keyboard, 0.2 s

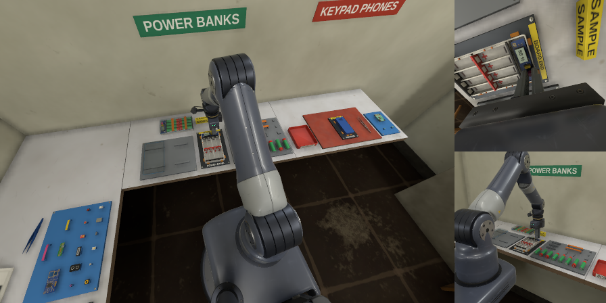R -69 707 603, 0 100 0, -20 0 98, 9. Base. Camera 1525, 0 83 56, 100 0 0

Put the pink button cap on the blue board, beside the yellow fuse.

> f2 x9
